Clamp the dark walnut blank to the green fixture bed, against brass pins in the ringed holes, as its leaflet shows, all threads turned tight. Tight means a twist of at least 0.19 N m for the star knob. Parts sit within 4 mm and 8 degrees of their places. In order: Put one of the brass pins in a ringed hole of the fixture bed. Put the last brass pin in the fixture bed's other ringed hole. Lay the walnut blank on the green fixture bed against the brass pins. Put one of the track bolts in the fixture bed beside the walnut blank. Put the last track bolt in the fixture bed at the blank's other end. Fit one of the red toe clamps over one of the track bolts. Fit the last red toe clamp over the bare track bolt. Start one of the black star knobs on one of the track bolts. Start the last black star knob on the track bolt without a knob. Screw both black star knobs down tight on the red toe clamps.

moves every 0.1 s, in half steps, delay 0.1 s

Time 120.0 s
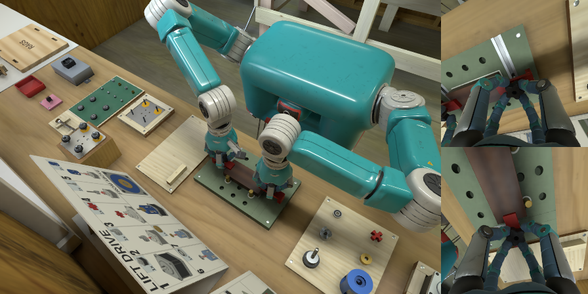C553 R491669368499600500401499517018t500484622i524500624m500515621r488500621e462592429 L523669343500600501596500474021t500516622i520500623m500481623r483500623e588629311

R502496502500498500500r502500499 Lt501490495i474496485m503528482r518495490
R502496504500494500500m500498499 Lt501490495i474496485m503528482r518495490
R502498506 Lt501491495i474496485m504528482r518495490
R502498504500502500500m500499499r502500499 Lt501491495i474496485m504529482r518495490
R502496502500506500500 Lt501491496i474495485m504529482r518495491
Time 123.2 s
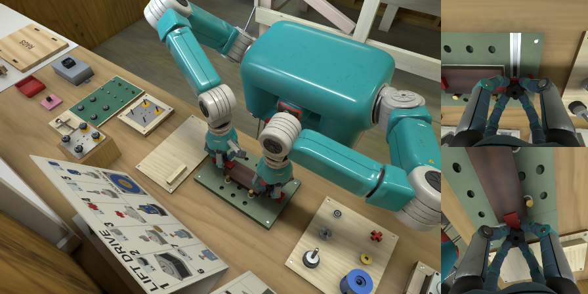C553 R491669368499600500401499517019t500483623i524500624m500516621r487500621e461592430 L523669343500600500599500513027t500519623i519500624m500479623r483500623e588628311

Ri488502496m499498499r502502499 L500498502500504500500t500477487i467500479m500531481r527500482
Ri488502496m499498499r502502499 L502498502500518500500t500483492i474500486m500523488r518500490e498496502
Ri488502496m499498499r502502499 L502496502500542500500t500488494m501519490r514500492
Ri489502496m499498499r502502499 L500496504498542500500t500487493i468500482m501521488r516500491
Ri488502496m499498499r502502499 L500496502498522500500t500485491i464500477m502523486r518500488
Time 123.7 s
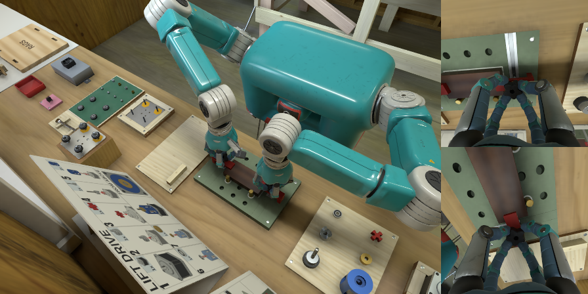C553 R491669368499600500401499517019t500483623i524500624m500516621r487500621e461592430 L523669343500600500600500498016t500514622i523500625m500484622r489500620e588628311

Ri488502496m499498499r502502499 Lt500483489i462500475m502525483r521500485
Ri488502496m499498499r502502499 Lm502525483r521500486
Ri488502496m499498499r502502499 Lm503525483r520500486
Ri489502496m499498499r502502499 Lt501484490m503525483
Ri489502496m499498499r502502499 Lt501484490m504525483r520500487
Ri489502496m499498499r502502499 L500494504t501484490m504525483
Ri489502496m499498499r502502499 Lt501484490m505525483
Ri489502496m499498499r502502499 L500494504500502500500t501484490i462500474m505525483
Ri489502496m499498500r502502499 Lt501484490m505525483r519500487
Ri489502496m499498500r502502499 Lt501484490m506525483
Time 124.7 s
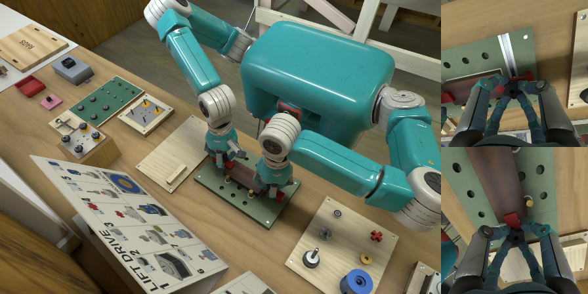C553 R491669368499600500401499517019t500483623i524500624m500516621r487500621e461592430 L523669343500600500599500489016t500514621i523500625m500484622r489500620e588628311

Ri489502496m499498499r502502499 Lt501484490m506525483r519500488
Ri489502496m499498499r502502499 L500494504500510500500t501484490m506525483r518500488
Ri489502496m499498499r502502499 L500494504500514500500t502484490m506525483
Rt500502499i489502496m499498499r502502499 L500494504498512500500t502484490i461500473m507525483r518500489
Ri489502496m499498499r502502499 Lt502484490m507525483r517500489
Ri489502496m499498499r502502499 Lt502484490m507525483
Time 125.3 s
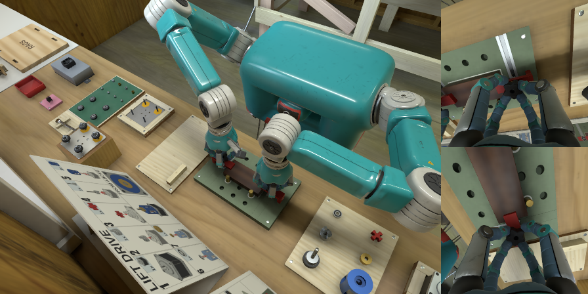C553 R491669368499600500401499517019t500483623i524500624m500516621r487500621e461592430 L523669343500600500599500484016t500514621i523500625m500484622r489500620e588629311

Ri489502496m499498499r502502499 Lt502484490m507525483r516500490
Ri489502496m499498499r502502499 L500494504500498502500t502486492i463500476m508523486r513500493
Ri489502496m499498499r502502499 L500494502500480502500t502490495i467500480m509518490r508500496
Ri489502496m499498499r502502499 L500494502500462500500t502492496i471500483m508514492r505500498
Ri489502496m499498499r502502499 L500494500500454500500t501494497i474500486m507512494r503500499
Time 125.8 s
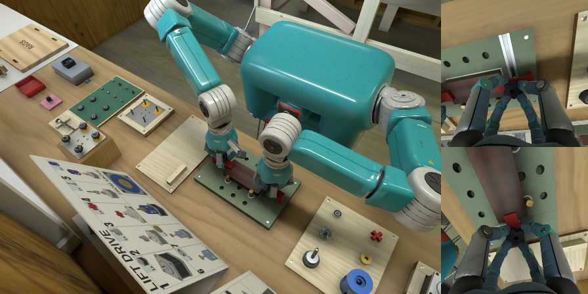C553 R491669368499600500401499517020t500483623i524500624m500516621r487500621e461592430 L523669343500600500600500495016t500514622i523500625m500484622r488500621e588628311

Ri489502496m499498499r502502499 L500494500500460500500t501496498i478500490m506508496r500500499
Ri489502496m499498499r502502499 L500496500500476500500t501498499i482500493m504504498r498500501
Ri489502496m499498499r502502499 L500496500t501498499i483500493m504504498
Ri489502496m499498499r502502499 Lt501498499m504504498
Ri489502496m499498499r502502499 Lt501498499i484500493m504504498
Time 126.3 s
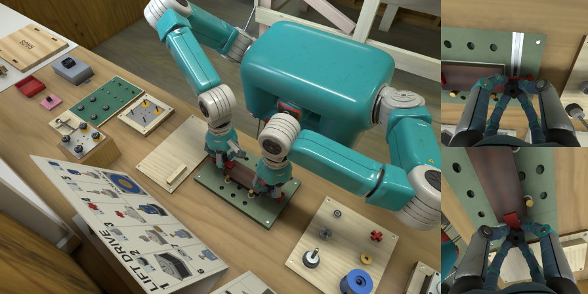C553 R491669368499600500401499517020t500483623i524500624m500516621r487500621e461592430 L523669343500600500598500519019t500515622i523500625m500483622r486500622e588627311

Ri489502496m499498499r502502499 Lt501499500m503503499r504500498
Ri489502496m499498499r502502499 Lm503503499
Ri489502496m499498499r502502499 Lt501498499m504504498r503500498
Ri489502496m499498499r502502499 Lt501498499m504504498
Ri489502496m499498499r502502499 Lt501498499m504504498
Ri489502496m499498499r502502498 Lt501498499i483500493m504504498
Ri489502496m499498499r502502498 Lt501498499m504504498
Ri489502496m499498499r502502499 Lt501498499m504504498
Ri489502496m499498499r502502499 L504498500500498500500t501498499m504505498
Ri489502496m499498499r502502499 L506498498500494500500t501498499i482500493m504505498
Ri489502496m499498499r502502499 Lt501497499m504505498
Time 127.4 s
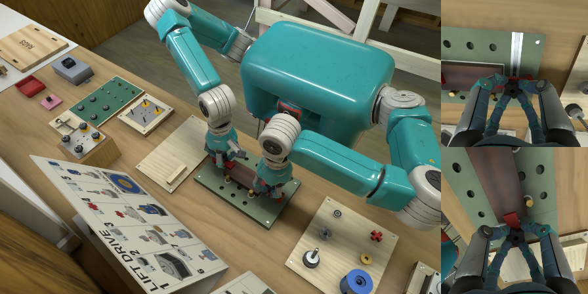C553 R491669368499600500401499517020t500483623i524500624m500516621r487500620e461592430 L524669343500600501598500519019t500515622i523500625m500483622r487500621e588627311

Ri489502496m499498499r502502499 L504496500498502500500t501497499m504505498r503500498
Ri489502496m499498499r502502499 L502496500498506500500t501497499i482500492m504505498
Ri489502496m499498499r502502499 Lt501497498i481500492m504505498
Ri489502496m499498499r502502499 Lt501497498m504505498
Ri489502496m499498499r502502499 Lt501497499m504505498
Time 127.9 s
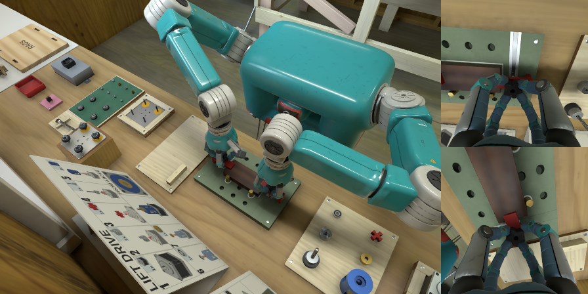C553 R491669368499600500401499517020t500483623i524500624m500516621r487500620e461592430 L524669342500600500598500518019t500515622i523500625m500483622r487500621e589627311

Ri490502496m499498499r502502499 Lt501497499i482500493m503505498
Rt500501500i495501499m499499500r501501500 Lt500499499i491500497m502502499r501500499
Rt500499500i500500501m500501500r499500500 Lt500500499i500500501m500499500r499500500
Rt500498500i501500500m500502500r498500500 Lt500502500i501500500m500498500r498500500
Rt500497500i502500499m500503500r497500500 Lt500503500i502500499m500497500r497500500
Rt500496500i503500499m500504500r496500500 Lt500504500i503500499m500496500r496500500
Rt500493500i505500499m500508501r492500501 Lt500508500i505500498m500492500r491500501
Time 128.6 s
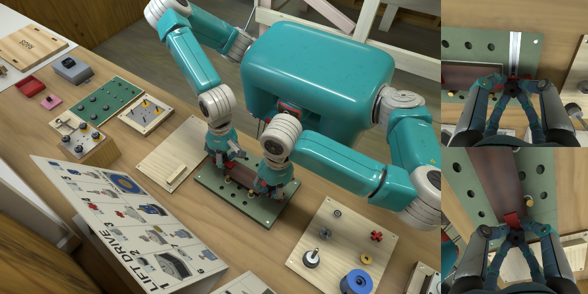C553 R491669368499600500401499517023t500481623i526500625m500517621r485500620e461592430 L524669342500600500598500518023t500517622i526500625m500481622r485500621e589627311

Ri502500499m500507502r491500502 Lt500507501i503500499r491500502
Ri500500499r492500502 Lt500506501i500500499m500496501r492500502
Ri498500499m500503501 Li498500500m500498501
Rm500502501r497500501 Lr497500501
Rr498500501
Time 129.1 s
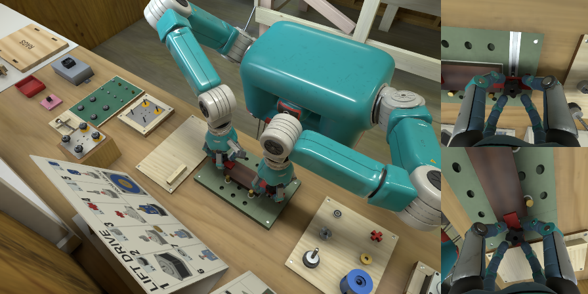C553 R491669368499600500401499517038t500474623i528500623m500525622r475500622e461592430 L524669342500600500598500518039t500526623i528500623m500473623r475500623e589627311

hold
Lr499500500
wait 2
R502486502t500495500i504500500m500505500r494500500 L502488502t500505500i504500500m500495500r495500500
R502472502t500486500i513500500m500514500r486500500 L502474502t500513500i513500500m500487500r487500500
R500454502500498500500t500479500i521500500m500521500r479500500 L504452502t500521500i520500500m500479500r479500500
R498440504500492500500 L510436499500504500500i517500500e507464510
R495436516500472500500 L524430498500512500500
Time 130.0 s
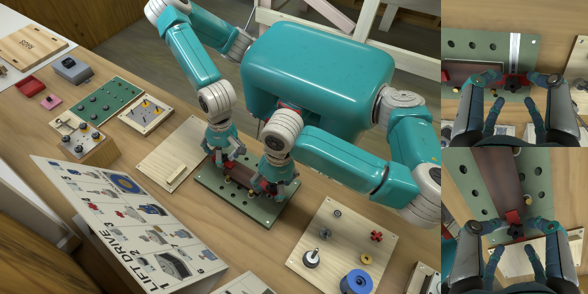C553 R491664368499600500401499517064t500461623i538500623m500538624r462500623e462590431 L524664342500600500598500518063t500539623i538500624m500462624r463500623e589625312

R492438531500450500500e485490537 L542432497500522500500
R485444543500428498500e473498544 L560436496500530500500
R482448551500412498500e464506549 L570438493500536500500
R480450558500406500500m500501500r499500500e462510549 L568444493500534500500
R480454554502408500500e467510545 L558452496500530500500
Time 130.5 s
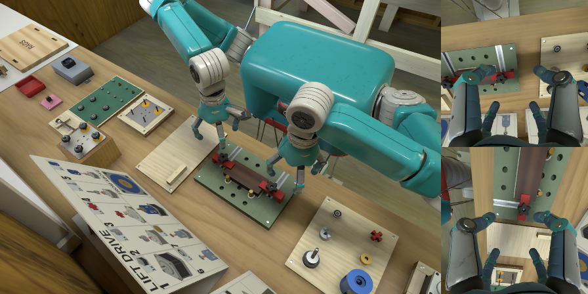C553 R488648377500600500406500466083t500452623i548500623m500548623r452500623e456589442 L536647341500600500600500497083t500548623i548500624m500452623r452500623e599618312

R483460545502422500500 L540466497500522498500
R487468537500438500500 L524478498500512498500
R492476525500458500500 L512490499500506500500
R495484514502474500500
R501492508502488500500
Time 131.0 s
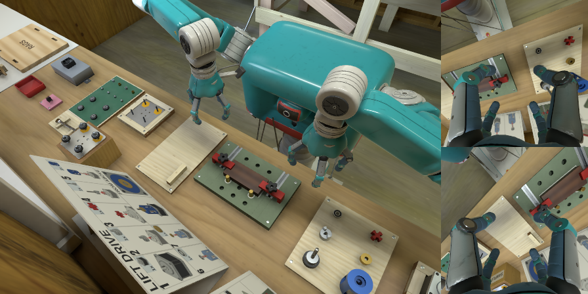C553 R483639388499600500445499416083t500452623i548500623m500548623r452500623e449592451 L546639340500600500598500479083t500548623i548500624m500452623r452500623e606616312

hold
hold
hold
L500496502
hold
hold
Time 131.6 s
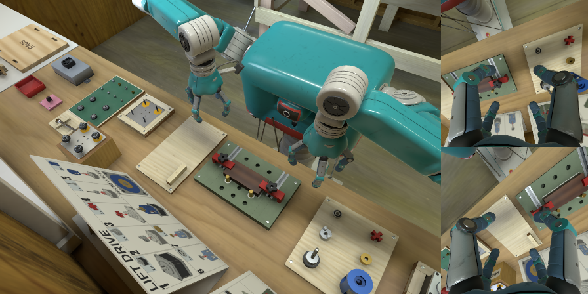C553 R483639389500600501450500413083t500452623i548500623m500548623r452500623e449592451 L546639340500600500598500479083t500548623i548500624m500452623r452500623e606616312

hold
hold
hold
hold
hold
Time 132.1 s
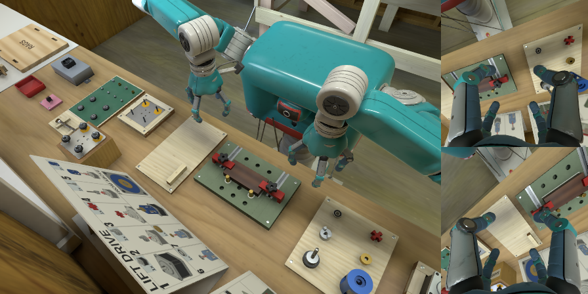C553 R483639389500600500450500413083t500452623i548500623m500548623r452500623e449592451 L546639340500600500598500479083t500548623i548500624m500452623r452500623e606616312

hold
hold
hold
hold
hold
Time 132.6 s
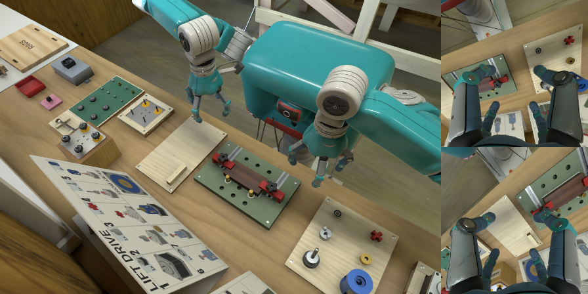C553 R483639389500600500450500413083t500452623i548500623m500548623r452500623e449592451 L546639340500600500598500479083t500548623i548500624m500452623r452500623e606616312

done
